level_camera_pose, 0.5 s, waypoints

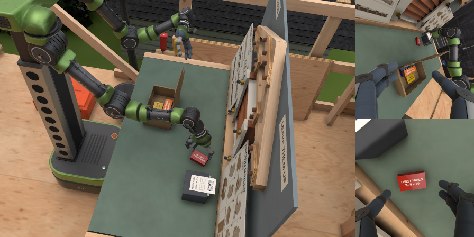R 192 1370 835, 2 100 6, -83 -2 56, 98, tips 0 -58 145, 12 57 147, -12 57 146. L 109 1192 1304, 11 56 -82, -52 -68 -52, 69, tips 0 44 146, 12 -43 146, -12 -42 146. Base. Camera 1472, 5 80 60, 100 -6 0
R548843459502600506417498556098t500500500i500500500m500500500 L527798576511556418448432448069t500500500i500500500m500500500 B500500500

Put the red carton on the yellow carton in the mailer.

R550859459500600500415500553098i500501500 L527798576511556417448432448070i500499500
